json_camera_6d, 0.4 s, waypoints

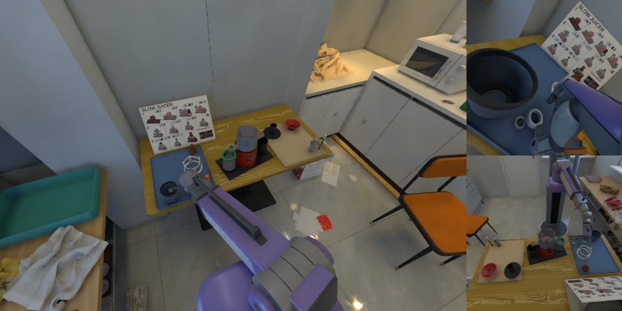R -253 168 1057, 0 66 75, -39 -69 61, 25, tips 16 18 106, 16 79 105, 6 36 87, -9 31 79, -18 32 70. Base. Head -20 49. Camera 1672, 0 -66 -75
{"arm": {"position": [-0.253, 0.168, 1.057], "rotation": [-0.920, 0.297, -0.257, -0.392, -0.688, 0.611], "gripper": 0.025, "thumb": [0.016, 0.018, 0.106], "index": [0.016, 0.079, 0.105], "middle": [0.006, 0.036, 0.087], "ring": [-0.009, 0.031, 0.079], "little": [-0.018, 0.032, 0.070]}, "base": [0.000, 0.000, 0.000], "head": [-0.353, 0.852]}

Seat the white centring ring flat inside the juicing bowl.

{"arm": {"position": [-0.256, 0.176, 1.065], "rotation": [-0.926, 0.286, -0.248, -0.378, -0.696, 0.610], "gripper": 0.026, "thumb": [0.016, 0.017, 0.106], "index": [0.016, 0.080, 0.105], "middle": [0.006, 0.036, 0.086], "ring": [-0.009, 0.031, 0.078], "little": [-0.018, 0.032, 0.071]}, "base": [0.000, 0.000, 0.000], "head": [-0.353, 0.852]}
